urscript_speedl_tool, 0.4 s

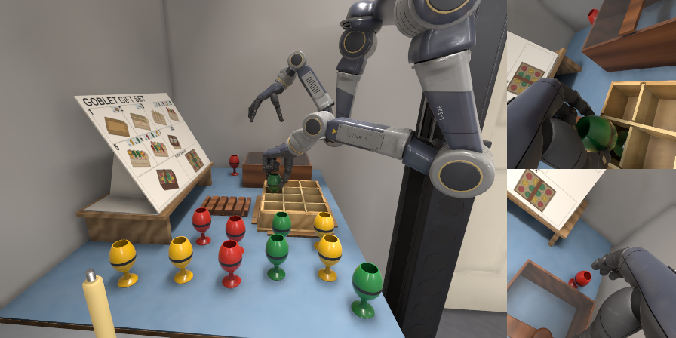R 50 111 996, 0 100 0, -100 0 9, 96, tips 15 -12 123, 21 106 124, 4 106 125, -13 107 122, -28 104 102. L 64 274 742, -20 98 3, 63 16 -76, 27, tips 15 -17 124, 16 -73 126, 6 -45 63, -10 -43 56, -22 -42 51. Base. Camera 364, 0 30 95, 100 1 0

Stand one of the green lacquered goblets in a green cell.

speedl(in_tool([0.000, 0.000, 0.000, 0.00, 0.00, 0.00]), a=5) # right
rq_move(0) # right
set_thumb([0.000, 0.000, 0.000]) # right
set_index([0.000, 0.000, 0.000]) # right
set_middle([0.000, 0.000, 0.000]) # right
set_ring([0.000, 0.000, 0.000]) # right
set_little([0.000, 0.000, 0.000]) # right
speedl(in_tool([0.004, 0.005, 0.032, 0.00, 0.00, 0.00]), a=5) # left
rq_move(225) # left
set_thumb([-0.002, 0.003, 0.003]) # left
set_index([-0.002, -0.005, 0.000]) # left
set_middle([0.000, 0.001, 0.009]) # left
set_ring([0.000, 0.003, 0.006]) # left
set_little([0.001, 0.003, 0.006]) # left
set_base([0.000, 0.000, 0.000])
